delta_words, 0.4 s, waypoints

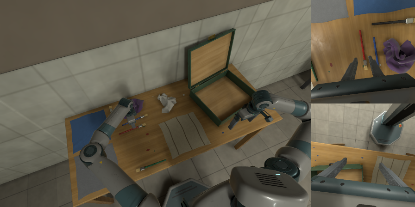R 474 918 434, 0 100 0, -93 0 -36, 128. L -209 1076 519, 0 100 -1, -38 1 93, 43. Base. Camera 1168, -3 84 54, 100 4 0

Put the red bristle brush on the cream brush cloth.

R right 0 L down 30 tipaway 0 B500500500
